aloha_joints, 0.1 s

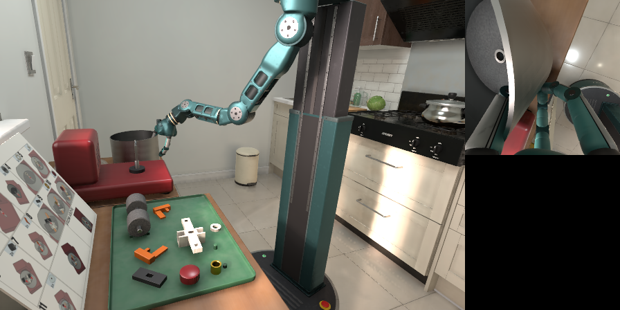R joints 67 26 69 39 -53 130, 370 -470 55, 23 -12 -97, -85 47 -26, 0, tips 0 -11 153, 5 3 151, -5 3 151. Torso joints 703. Base. Camera 824 664 445, -58 -75 -31, -80 60 4
[1.163, 0.449, 1.199, 0.686, -0.925, 2.268, 0.00, 0.000, -0.011, 0.153, 0.005, 0.003, 0.151, -0.005, 0.003, 0.151, 0.703, 0.000, 0.000, 0.000]

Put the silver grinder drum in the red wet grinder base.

[1.172, 0.436, 1.291, 0.682, -0.969, 2.304, 0.21, 0.000, 0.016, 0.134, -0.024, -0.014, 0.124, 0.023, -0.014, 0.124, 0.704, 0.000, 0.000, 0.000]
